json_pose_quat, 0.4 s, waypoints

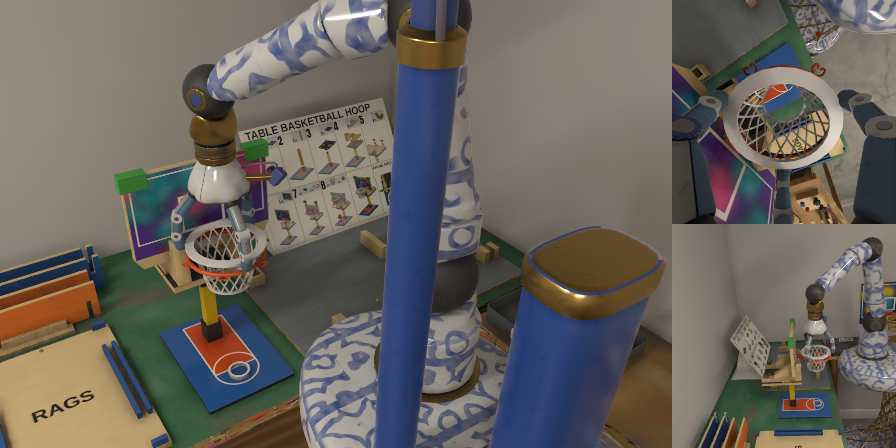R 347 196 1100, 2 -1 -100, -54 84 -2, 125, tips 0 -72 147, 62 34 147, -60 33 147. Base. Camera -461 493 1657, 72 -45 -53, -52 -85 1
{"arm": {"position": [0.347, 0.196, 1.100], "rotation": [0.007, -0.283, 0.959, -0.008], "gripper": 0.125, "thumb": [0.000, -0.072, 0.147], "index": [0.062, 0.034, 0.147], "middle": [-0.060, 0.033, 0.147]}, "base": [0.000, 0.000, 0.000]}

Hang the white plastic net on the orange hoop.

{"arm": {"position": [0.347, 0.197, 1.090], "gripper": 0.111, "thumb": [0.001, -0.066, 0.148], "index": [0.050, 0.028, 0.149], "middle": [-0.051, 0.029, 0.148]}}
